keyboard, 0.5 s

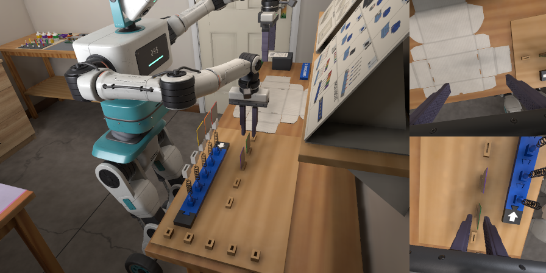R 113 596 887, 0 100 -1, -94 0 33, 26. L 232 417 1199, 0 100 0, -37 0 -93, 128. Base. Camera 700, -5 56 83, 100 8 0

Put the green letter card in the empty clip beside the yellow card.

R> f43 i1
